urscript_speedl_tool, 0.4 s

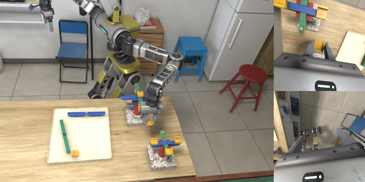R -506 862 1480, 0 100 0, -53 0 84, 110. L 165 994 819, 3 98 -17, -99 0 -14, 32. Base. Camera 1204, 7 69 72, 100 -10 0

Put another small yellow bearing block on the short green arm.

speedl(in_tool([0.000, 0.000, 0.000, 0.00, 0.00, 0.00]), a=5) # right
rq_move(0) # right
speedl(in_tool([0.069, -0.158, 0.042, 0.00, -0.01, -0.01]), a=5) # left
rq_move(255) # left
set_base([0.000, 0.000, 0.000])
